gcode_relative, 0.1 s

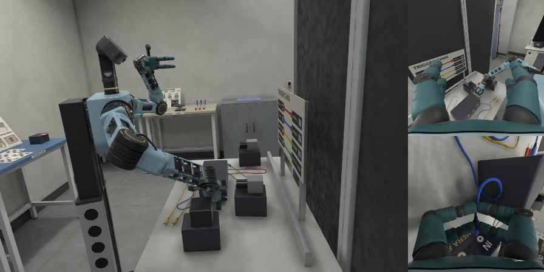R 410 -284 894, 30 62 -72, 30 66 69, 0, tips 19 -5 109, 19 6 109, -19 9 108, -19 -9 108. L 283 60 1446, 34 -94 -7, -94 -33 -4, 112, tips 19 66 131, 19 -66 131, -19 -66 131, -19 66 131. Base. Camera 140 -1256 1434, 23 94 -26, 96 -26 -8

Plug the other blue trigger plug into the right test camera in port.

T1 G91 G1 X3.2 Y1.7 Z0.0
